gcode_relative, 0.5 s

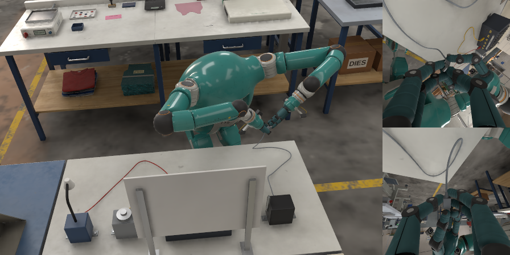R 401 -1 148, 1 65 -76, -100 1 0, 7, tips 0 -12 144, 12 9 146, -12 14 146. L 399 31 170, -9 -75 -65, 51 -60 62, 0, tips 0 9 145, 12 -11 148, -12 -2 144. Base. Camera 1350 -842 1207, -69 34 -64, 48 88 -5

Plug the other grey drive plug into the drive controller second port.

T1 G91 G1 X0.0 Y0.0 Z0.0 A0.0 B0.0 C0.0 S0.0
T2 G91 G1 X0.0 Y0.0 Z0.0 A0.0 B0.0 C0.0 S23.0
T2 M100 (thumb) 0.0 11.2 0.6
T2 M100 (index) 0.0 -8.5 -0.4
T2 M100 (middle) 0.0 -15.0 1.9
